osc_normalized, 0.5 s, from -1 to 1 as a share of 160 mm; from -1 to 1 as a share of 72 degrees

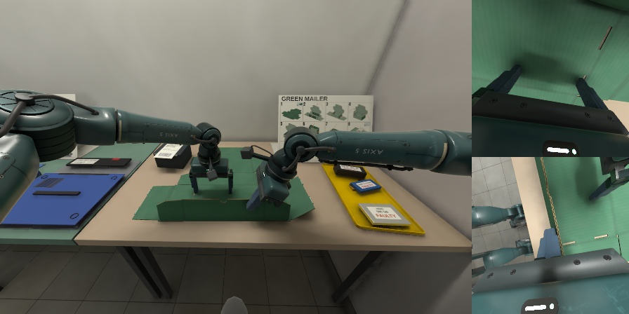R 406 -46 68, 1 43 -90, 100 -3 0, 0. L 523 76 15, 1 0 -100, 2 100 0, 110. Base. Camera 116 -1 406, 85 -1 -53, -1 -100 0

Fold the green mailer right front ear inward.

[-0.315, -0.127, -0.049, -0.121, -0.139, 0.273, 0.99, 0.000, 0.000, 0.000, 0.000, 0.000, 0.000, -1.00, 0.000, 0.000, 0.000]
